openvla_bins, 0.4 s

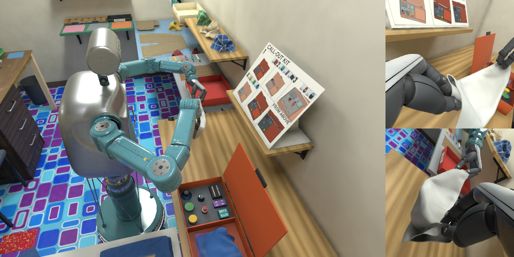R 15 -13 1111, 15 71 68, 10 -70 71, 0, tips 13 45 122, 20 56 125, 4 56 124. L 12 -135 1284, -31 93 -21, -93 -25 28, 0, tips 15 -40 126, 22 -50 126, 5 -46 125. Base. Camera 1012, 0 -75 -66

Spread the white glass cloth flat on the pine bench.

123 137 138 134 131 91 1 128 128 128 128 128 128 128 128 128 128 100 118 177 158 122 1 128 128 128 128 128 128 128 128 128 128 128 128
